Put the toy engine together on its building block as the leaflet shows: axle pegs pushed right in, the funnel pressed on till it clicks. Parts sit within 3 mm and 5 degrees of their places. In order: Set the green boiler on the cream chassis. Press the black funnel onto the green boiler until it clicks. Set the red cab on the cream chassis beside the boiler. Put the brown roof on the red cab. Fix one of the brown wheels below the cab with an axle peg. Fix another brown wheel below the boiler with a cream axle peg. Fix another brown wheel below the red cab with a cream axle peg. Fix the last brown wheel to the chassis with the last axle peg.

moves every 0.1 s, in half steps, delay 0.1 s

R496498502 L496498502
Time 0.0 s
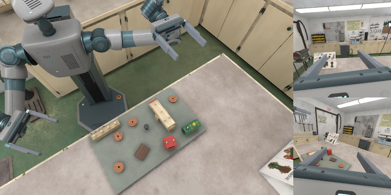C562 R398671294595511471470505405128e300740327 L542621359554507416417491445128e539685451

R496494502 L496492502
R496480502e502482500 L496480502e500482500
R498462502e502464500 L496462502e500464500
R498444502e502448498 L496444502e500446500
R498436502e502440496 L496434504e500436502
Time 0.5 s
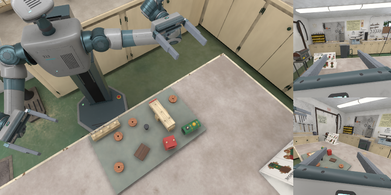C562 R398668294595511471470505405128e300737327 L542618359554507416417491445128e539682451

R496434502e502438494 L496432502e500434502
R496438502e502440496 L496436502e500438502
R496442502e502446500 L496442502e500444500
R496444502e502448502 L498444502e500448500
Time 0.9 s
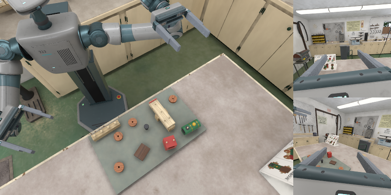C562 R398658294595511471470505405128e300727326 L542608359554507416417491445128e539672452

R498452502e501454508 L496452502e500456498
R498468502e499468510 L496466502e502472496
Le500486494
hold
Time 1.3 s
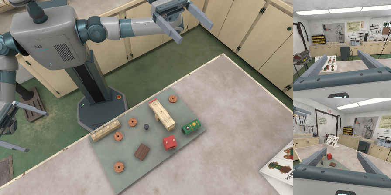C562 R398650294595511471470505405128e300719326 L542600359554507416417491445128e539664451

hold
hold
hold
hold
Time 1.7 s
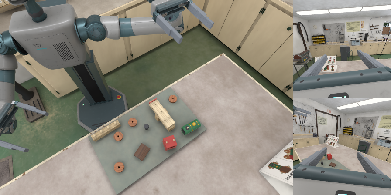C562 R398650294595511471470505405128e300719327 L542600359554507416417491445128e539664451

B499503506
B498509520
B495516537
B493523552
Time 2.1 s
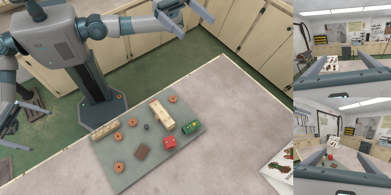C562 R405650296596511475474505404128e304719326 L546599366558507419419492442128e540664456

B491528562
B491530568
B490529568
B491527562
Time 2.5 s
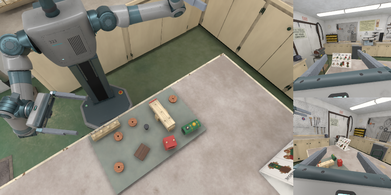C562 R443650312599511493492505400128e334719322 L569600406571507430431491428128e545664490

B493522551
L490494497 B495516537
R492500495 B497508520
hold
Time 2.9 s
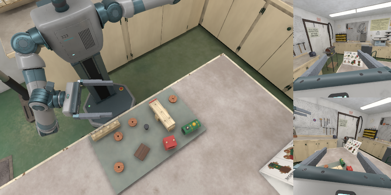C562 R466650328599511506505505400128e361719323 L579600438580507440441491420128e544663521

hold
hold
hold
hold
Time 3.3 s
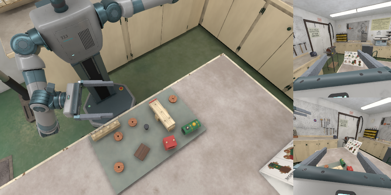C562 R466650326599511506506505400128e362719323 L578599437580507441441491420128e543663523

hold
hold
hold
hold
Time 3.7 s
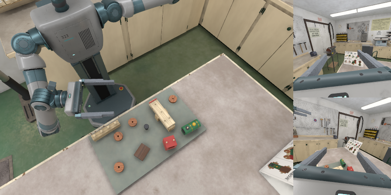C562 R467650328599511506506505400128e363719323 L579600438580507441441491420128e543664523

hold
hold
hold
hold
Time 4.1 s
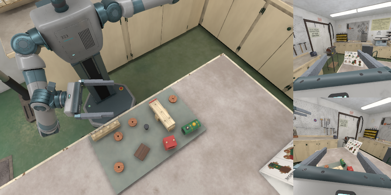C562 R466650327599511506506505400128e363719323 L579600438580507441441491420128e543664523

Le505504490
Le509506481
hold
Le510510477
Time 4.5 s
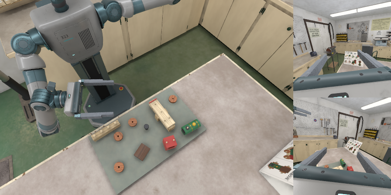C562 R466650327599511506506505400128e363719323 L579600438580507441441491420128e544664522

Le512512473
Le514514469
Le514514469
Le515514463
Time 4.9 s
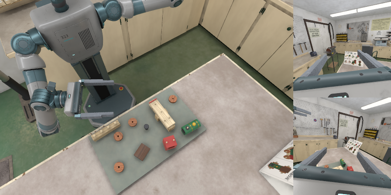C562 R466650327599511506506505400128e363719323 L579600438580507441441491420128e546666518

Le515514461
Le517518457
Le517518455
L495504492500498500460
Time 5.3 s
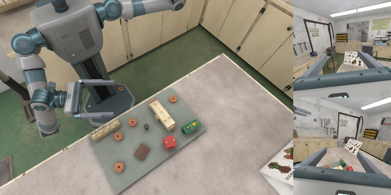C562 R466650327599511506506505400128e363719323 L579600438580507441441491420128e548668512

L496524470502494504460
L496544448504488506474e504488494
L494558428507484508500e502468506
L496566420509484507500e509470485
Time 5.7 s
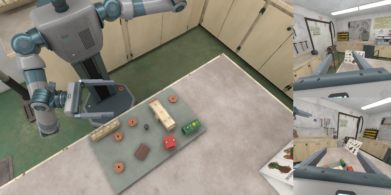C562 R466650327599511506506505400128e363719323 L579604433582510444445491417084e549669508

L497570414509484509500e519478456
L497570414507484510500
L497570410507484510500
L496572400507482511500e528508369
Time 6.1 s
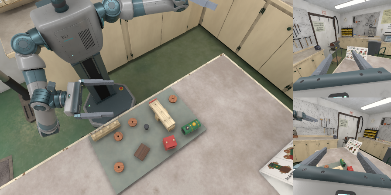C562 R466650327599511506506505400128e363719323 L579616419587516453454492412084e552665503

L496574394507480511500e524512364
L494570396507482511500e517500384
L495566404507484510500e509474413
L497560412505484510500e507446441
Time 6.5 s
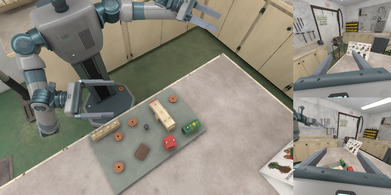C562 R466650327599511506506505400128e363719323 L579629402590524463464493407084e556666482

Re500500500 L499560414505484510500e506426453
Re502500500 L501562414505484510500e504422448
R496498500 L501568406505484512500e499422432
L500574396505482514500e495426412
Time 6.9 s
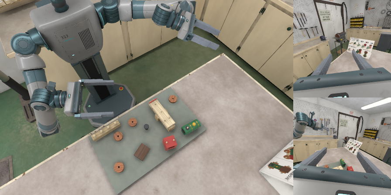C562 R466650327599511506506505400128e363719323 L579639387592530473474494404084e557656472

L499580390505480516500e487434391
L497584388505478516500e483452379
L491588388503478516500e474466368
L487590391503478518500e467484364
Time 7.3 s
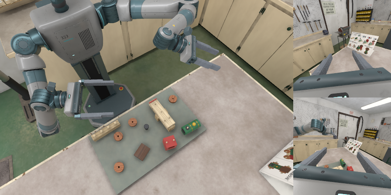C562 R466650327599511506506505400128e363719323 L579652369592537486486496401084e555645456

L480594393501478518500e459496359
L474598396502476520500e453508361
L464602400502474520500e445520360
L455606407502474522500e437518362
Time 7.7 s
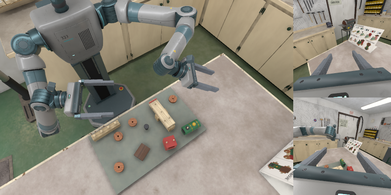C562 R466650327599511506506505400128e363719323 L577668351589546499501497400084e549643434

L443612414500472522500e430510369
L436614423498472522500e424502377
L432616429496470522500e417496382
L431616435496470524500e413504390
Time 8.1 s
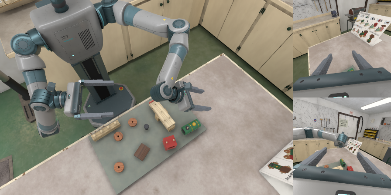C562 R466650327599511506506505400128e363719323 L568686337582556514518498402084e538644412

L433618439494470525500e409520393
L439620441494470525500e406546399
L456620447492472521500
L472616454491474519500
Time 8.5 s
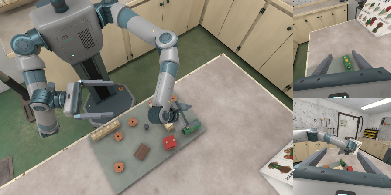C562 R466650327599511506506505400128e363719323 L558706326570567526535500406084e523646395

L490602471493480515500
L501582486495486510500
L506552498
L504524504
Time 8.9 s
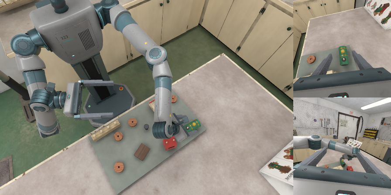C562 R466650327599511506506505400128e363719323 L556722321560573532547501412084e511658385

hold
hold
hold
hold
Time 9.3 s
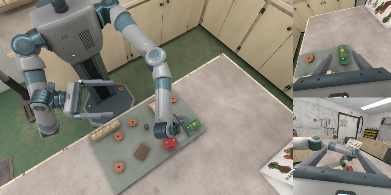C562 R466650327599511506506505400128e363719323 L556724321560573532547500412084e510660384

hold
L498498506
L499496508
hold
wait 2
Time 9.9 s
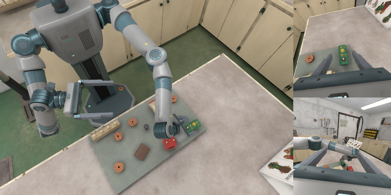C562 R466650327599511506506505400128e363719323 L556724322560573532547500411084e511660385

L502504504
L506510506
L509516507500500502500
L509518509
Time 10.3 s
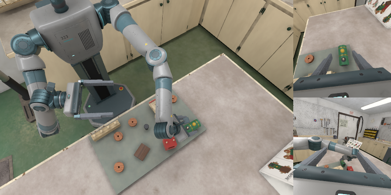C562 R466650327599511506506505400128e363719323 L557725322560573532547500412084e511660385

L511528511
L513542511
L515552513
L517554515
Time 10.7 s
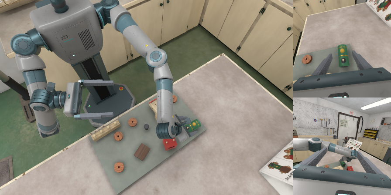C562 R466650327599511506506505400128e363719323 L559731323559574532547501412084e512663385

L517552515
L517552515
L513536511
hold
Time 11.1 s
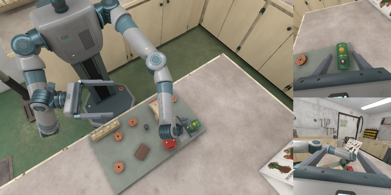C562 R466650327599511506506505400128e363719323 L562740324559574532547501412084e511669386

hold
L498498504
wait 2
L498498504498500500460
L498498504498500500460
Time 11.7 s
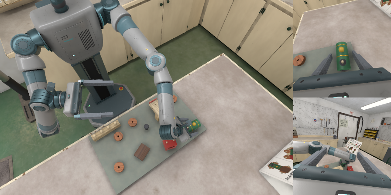C562 R466650327599511506506505400128e363719323 L563742325560574532547501412084e511671386

L498496504500500500460
L498496504500502500460
L498496504500502500490
L498496504500500500490
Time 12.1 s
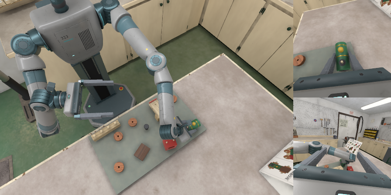C562 R466650327599511506506505400128e363719323 L563742325559574532546500411049e511671386

L498496504500500500490
hold
hold
hold
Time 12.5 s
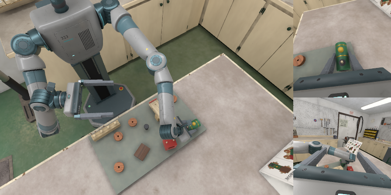C562 R466650327599511506506505400128e363719323 L563742325560574531546501411049e511670386

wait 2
L500474500500504498500
L500452494500512498500e515466509
L500432480500526500500
L501428466500538502500
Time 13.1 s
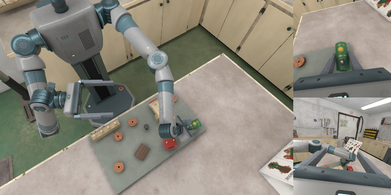C562 R466650327599511506506505400128e363719323 L563737324562573529543500410049e513668387

L500430450500546502500
L499434440498550500500
L493440438498550500500
L490442443498550500500
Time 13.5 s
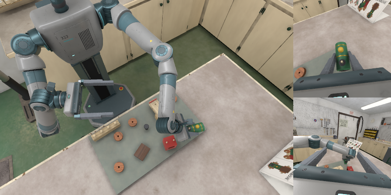C562 R466650327599511506506505400128e363719323 L563726315566574512518500402049e519659390

L478448456500552500500
L472450470500552500500
L459456493500552500500e550462552
L449460512500550502500e557460568
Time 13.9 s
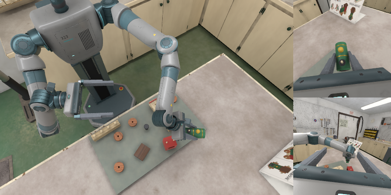C562 R466650327599511506506505400128e363719323 L560718307567574492489500401049e524653395

L435466537500550502500e562460577
L422470558500550502500e565464589
L412478581500550502500e566470599
L405484596500548502500
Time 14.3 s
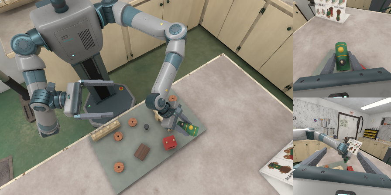C562 R466650327599511506506505400128e363719323 L549713313562574473460500408049e535646408

L402490606500546502500
L400496612502544502500
L402502612502542502500
L402508612502542500500
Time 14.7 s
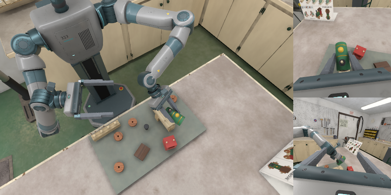C562 R466650327599511506506505400128e363719323 L534711330552574457437499422049e545643425

L406520606502542500500
L415530595502540500500e528516570
L437542569500534502500e516522551
L459546543500524502500e513524535
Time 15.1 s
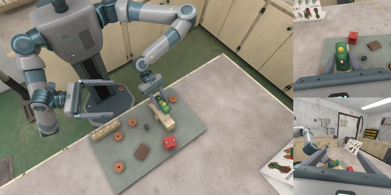C562 R466650327599511506506505400128e363719323 L519715347541574446421500439049e551644438

L480536522500514502500e508526521
Le503512508
hold
hold
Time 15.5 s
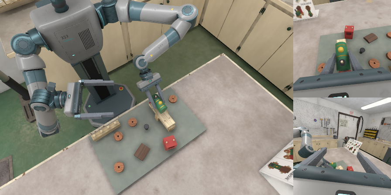C562 R466650327599511506506505400128e363719323 L516720350536574443416499446049e552647443

hold
hold
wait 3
L496498500
L496498498
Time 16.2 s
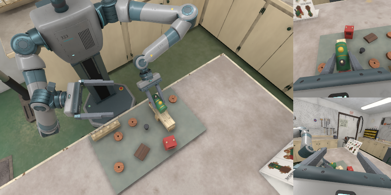C562 R466650327599511506506505400128e363719323 L516720350536574443416499446049e552647443

hold
hold
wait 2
L498500500502500498500
L500504498504500498500
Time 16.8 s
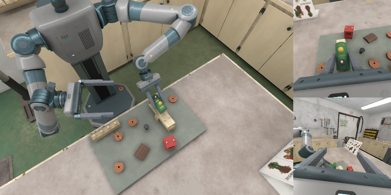C562 R466650327599511506506505400128e363719323 L516720350536574443416499446049e552647443

L500506498
L498508498
L496512502
L496516502
